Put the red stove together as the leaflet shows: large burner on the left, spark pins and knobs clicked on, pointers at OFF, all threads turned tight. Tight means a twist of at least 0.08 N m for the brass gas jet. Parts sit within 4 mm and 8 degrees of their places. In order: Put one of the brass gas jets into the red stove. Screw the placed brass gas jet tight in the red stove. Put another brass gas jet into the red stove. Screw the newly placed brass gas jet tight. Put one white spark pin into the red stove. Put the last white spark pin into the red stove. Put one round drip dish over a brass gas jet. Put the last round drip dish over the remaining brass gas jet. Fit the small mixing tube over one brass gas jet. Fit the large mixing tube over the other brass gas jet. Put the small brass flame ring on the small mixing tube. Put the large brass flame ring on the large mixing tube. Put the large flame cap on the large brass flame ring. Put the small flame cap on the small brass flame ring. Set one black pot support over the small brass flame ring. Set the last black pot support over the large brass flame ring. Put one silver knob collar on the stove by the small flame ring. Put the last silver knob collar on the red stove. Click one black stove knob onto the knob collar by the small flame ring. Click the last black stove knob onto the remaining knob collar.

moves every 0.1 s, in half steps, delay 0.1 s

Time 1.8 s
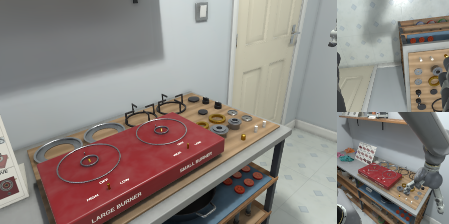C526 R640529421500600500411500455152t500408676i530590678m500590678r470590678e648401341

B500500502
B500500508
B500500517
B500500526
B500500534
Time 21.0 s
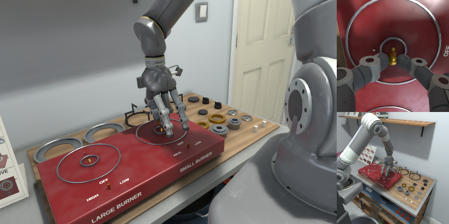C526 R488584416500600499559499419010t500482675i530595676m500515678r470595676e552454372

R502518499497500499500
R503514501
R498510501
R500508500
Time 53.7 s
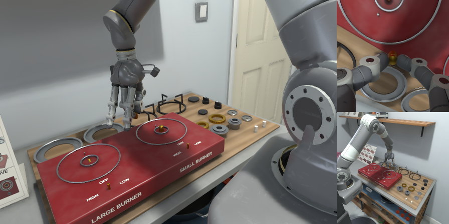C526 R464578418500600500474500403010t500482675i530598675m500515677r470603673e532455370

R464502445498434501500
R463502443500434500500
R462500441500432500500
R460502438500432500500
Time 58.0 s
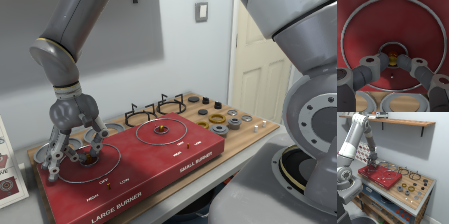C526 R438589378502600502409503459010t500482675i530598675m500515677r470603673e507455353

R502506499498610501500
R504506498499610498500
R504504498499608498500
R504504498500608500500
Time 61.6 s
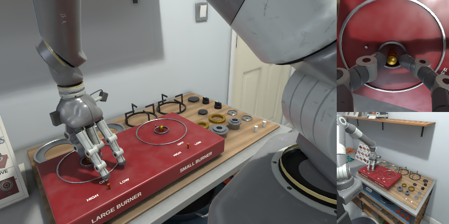C526 R438589378498600501592502462020t500477675i530600674m500520678r470604673e488457317

R501498502500392500500t500499501i500516490r500515489
R499500503499394498500i500515490m500501500r500511492
R498500501499394498500i500510492r500510493
R498500501500394500500i500509493r500513490
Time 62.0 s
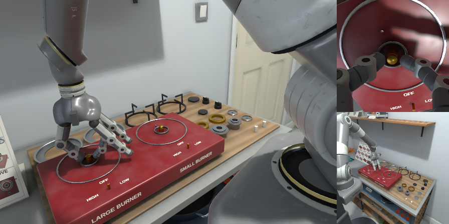C526 R438589378499600499590501543022t500476676i530617664m500521678r470613666e492455326

R500500500500394500500r500509492
R500500500500392500500i500504496
R500500500500392500500r500504497
R500500500500394500500i500503497r500503497
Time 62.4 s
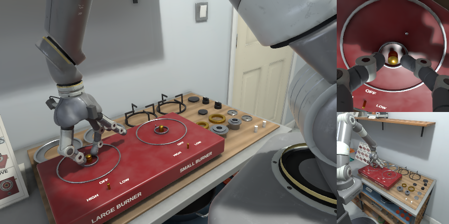C526 R438589378500600499528501596022t500476676i530622659m500521678r470620661e496454333

R500500500500394500500r500505496
R500500500500394500500r500502498
R500498500500394500500
R500498500500392500500i500504496
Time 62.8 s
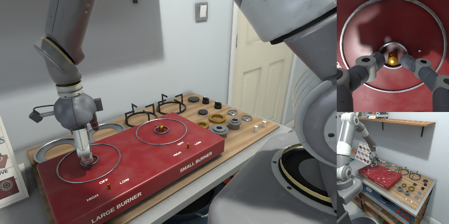C526 R438589378500600500448500586022t500476676i530622660m500521678r470624657e500453339

R500500500500392500500i500504496
R499502498500394500500
R499500498500394500500
R500500500500394500500
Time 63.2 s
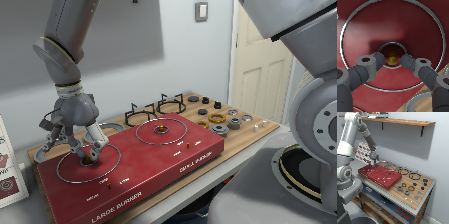C526 R438589378500600500402500519022t500476676i530622659m500521678r470625657e503453345

R503500501500394500500
R502500499500394500500
R502500499499392498500
R500500500499392498500
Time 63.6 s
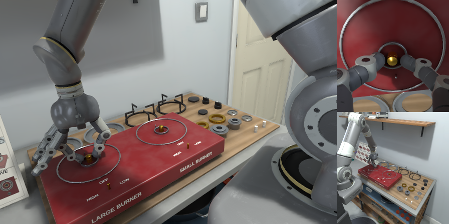C526 R438589378500600501420500440022t500476676i530622659m500521678r470625657e507454352

R500502500498394501500
R502502499498394501500
R502500499500394500500
R500500500500394500500
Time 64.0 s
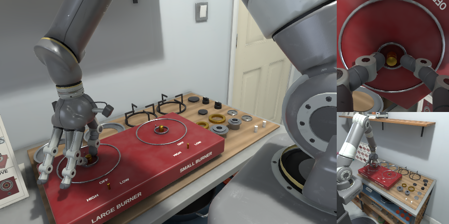C526 R438589378500600500491500400022t500476676i530622659m500521678r470625657e511456358

R500500500500394500500
R501500502500394500500
R501500502500404500500
R502500499500420500500i500503497
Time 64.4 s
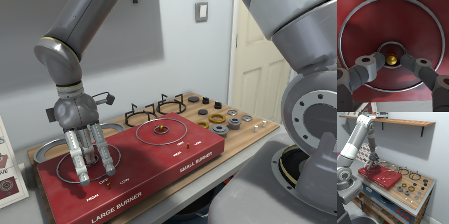C526 R438589378500600500566500425022t500476676i530622659m500521678r470625657e515458365

R502500499500438500500t500504499i500502498m500495499r500499501e511510521
R500500500500456500500t500503500i500503497m500498500r500501500e515518533
R500500500500478500500t500505500m500496500
R501500502500494500500t500504500m500497501
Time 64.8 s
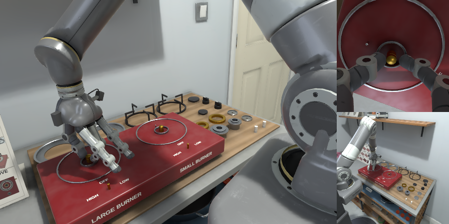C526 R438589378500600500591500459018t500478676i530621660m500519677r470625657e517461370

Rt500499500m500496501
Rm500496500
Rm500495500
Rt500501500m500499500
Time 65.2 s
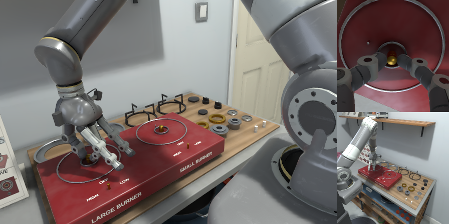C526 R438589378500600500592500460014t500478676i530621660m500516678r470624657e517461370

Rt500507498i500502498m500492497r500499501
Rt500513496i500498501m500484493r500495504
Rt500516494i500494505m500479490r500491507
Rt500514494i500493505r500491507
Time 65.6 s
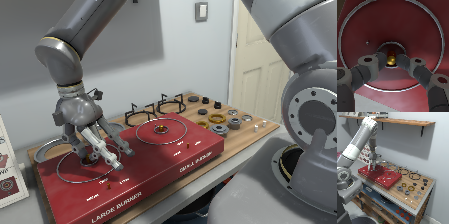C526 R438589378500600500592500460010t500480676i530616664m500514678r470619662e517461370

Rt500514494i500494504m500479490r500492506
Ri500496503r500492505
Rt500514495i500499501r500492505
Rr500492505
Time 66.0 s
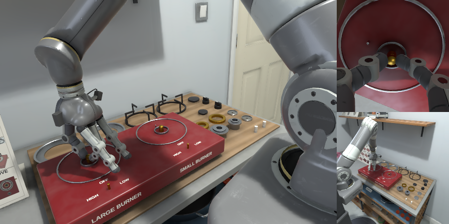C526 R438589378500600500592500460010t500480675i530608671m500514678r470609668e517461370

R500500500500504500500r500492505
R499502498500524500500r500492505
R499502498500548500500r500492504
R499502498500574500500
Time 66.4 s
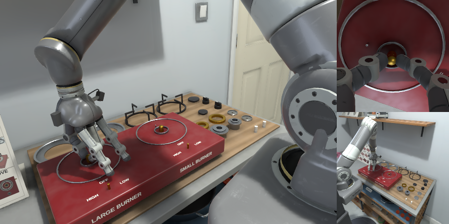C526 R438589378500600500583500444010t500481675i530608670m500514678r470600674e516460369

R499504498500592500500
R499504498500602500500i500499500r500496501
R499504498500606500500
R500502500500608500500
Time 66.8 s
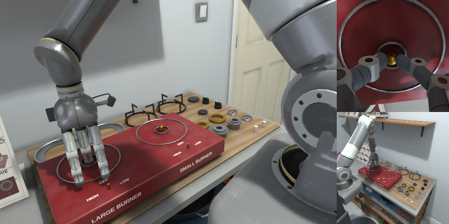C526 R438589378500600500521500402010t500480675i530607671m500514678r470595676e513457363

R500502500500608500500i500495503
R500504500500608500500i500493504
R500504500500608500500
R500502500500608500500
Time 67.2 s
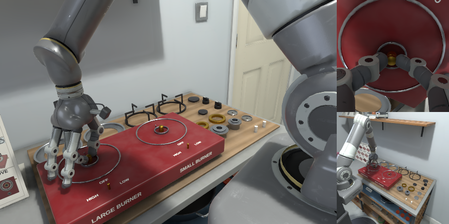C526 R438589378500600500442500419010t500481675i530601674m500514678r470594676e509455356

R502502499500608500500
R502502499500608500500i500498501
R502504499500608500500e486498478
R502504499500608500500
